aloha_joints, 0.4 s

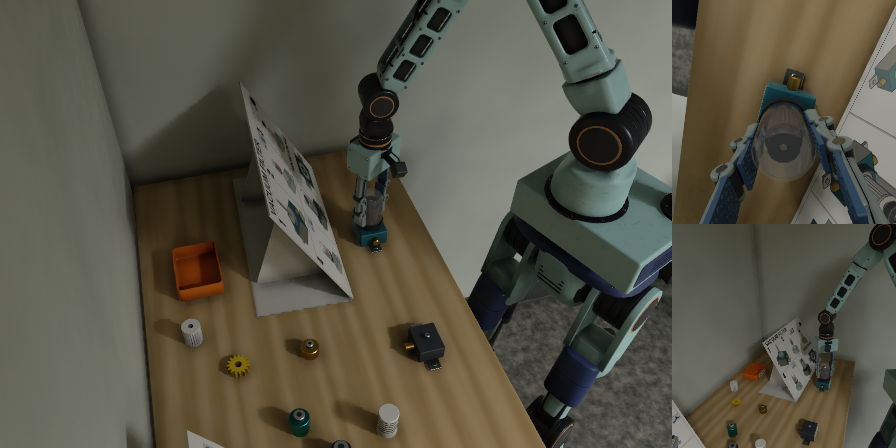R joints 73 33 24 123 -28 29 52, 275 -320 74, 0 -1 -100, 98 19 0, 48. Torso joints 437. Camera 929 429 1001, -43 -57 -70, -80 60 1
[1.281, 0.581, 0.423, 2.144, -0.496, 0.499, 0.904, 0.35, 0.437]

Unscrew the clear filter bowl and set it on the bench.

[1.447, 0.635, 0.624, 2.140, -0.690, 0.573, 0.210, 0.29, 0.436]
